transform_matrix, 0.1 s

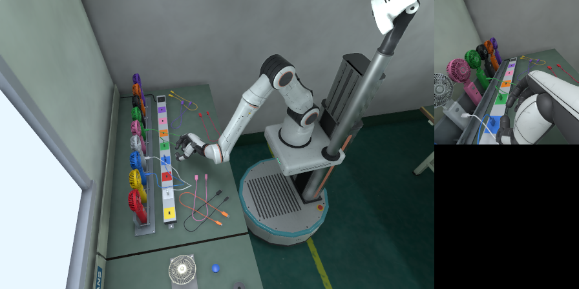R 685 -56 95, 77 -13 -62, -16 -99 1, 9, tips 24 45 155, 25 89 157, 9 61 105, -14 57 93, -30 55 85. Base. Camera 669 787 1137, -15 -62 -77, -97 24 -1
matrix: 0.614 -0.164 0.772 0.685 -0.098 -0.986 -0.132 -0.056 0.783 0.005 -0.622 0.095; gripper: 0.009; thumb: 0.024 0.045 0.155; index: 0.025 0.089 0.157; middle: 0.009 0.061 0.105; ring: -0.014 0.057 0.093; little: -0.030 0.055 0.085
base: 0.000 0.000 0.000

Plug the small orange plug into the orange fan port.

matrix: 0.615 -0.160 0.772 0.682 -0.096 -0.987 -0.129 -0.046 0.783 0.005 -0.623 0.108; gripper: 0.006; thumb: 0.025 0.047 0.154; index: 0.025 0.086 0.156; middle: 0.009 0.062 0.105
